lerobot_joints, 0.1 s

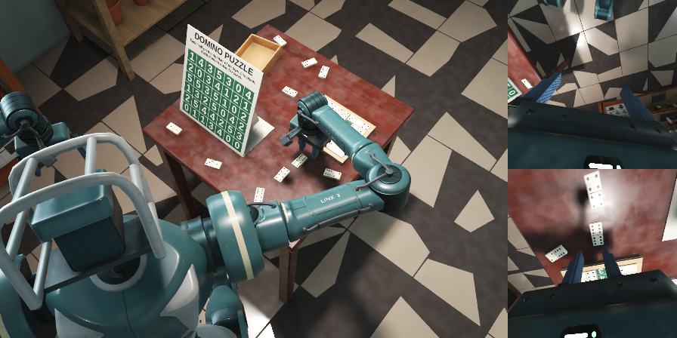R joints 57 96 -69 107 -92 78 -109, 338 -499 776, 1 -2 -100, 85 52 0, 34. L joints 91 35 -65 110 -80 113 -103, 395 131 959, 0 0 -100, 0 100 0, 110. Torso joints 258. Base. Camera -295 -178 1879, 49 -12 -86, -31 -95 -4
{"right_j1.pos": 56.9, "right_j2.pos": 95.5, "right_j3.pos": -68.6, "right_j4.pos": 107.4, "right_j5.pos": -91.7, "right_j6.pos": 77.6, "right_j7.pos": -108.8, "right_grip.pos": 31, "left_j1.pos": 90.7, "left_j2.pos": 35.3, "left_j3.pos": -65.2, "left_j4.pos": 109.9, "left_j5.pos": -80.2, "left_j6.pos": 113.4, "left_j7.pos": -103.3, "left_grip.pos": 100, "t1.pos": 258.5, "forward.pos": 0.0, "left.pos": 0.0, "turn_left.pos": 0.0}

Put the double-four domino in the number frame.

{"right_j1.pos": 60.6, "right_j2.pos": 95.3, "right_j3.pos": -74.8, "right_j4.pos": 118.7, "right_j5.pos": -95.3, "right_j6.pos": 75.9, "right_j7.pos": -98.2, "right_grip.pos": 31, "left_j1.pos": 90.4, "left_j2.pos": 35.4, "left_j3.pos": -65.4, "left_j4.pos": 110.1, "left_j5.pos": -80.6, "left_j6.pos": 113.2, "left_j7.pos": -103.3, "left_grip.pos": 100, "t1.pos": 261.5, "forward.pos": -0.1, "left.pos": -0.1, "turn_left.pos": 0.0}
